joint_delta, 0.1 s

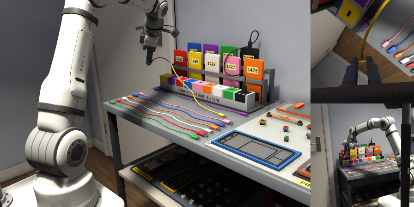R joints -19 22 84 22 62 62, 607 267 920, 11 39 -91, -77 -55 -32, 15. Torso joints 266. Base. Camera -181 -621 1152, 63 70 -34, 72 -69 -7

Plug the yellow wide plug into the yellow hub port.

R485498467425511481486 B500500500
